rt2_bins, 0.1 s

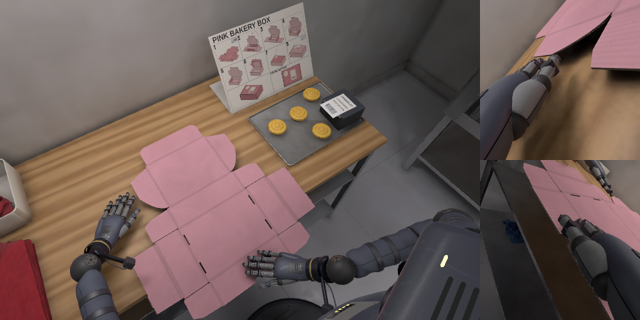R 275 -38 753, 16 21 -96, 67 69 26, 30, tips 56 104 75, 26 143 97, 5 154 101, -17 145 98, -39 120 89. L 664 283 775, 28 -18 -94, -74 58 -33, 29, tips 55 -104 74, 27 -143 97, 4 -153 102, -17 -142 101, -39 -121 88. Base. Camera 173 154 1728, 45 -29 -84, -54 -84 0

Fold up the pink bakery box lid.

0 128 128 127 128 128 128 176 128 128 128 128 128 128 128 128 128 128 128 128 128 128 128 131 123 125 128 126 128 177 128 128 128 128 128 128 128 128 128 128 128 128 128 128 128 128 128 128
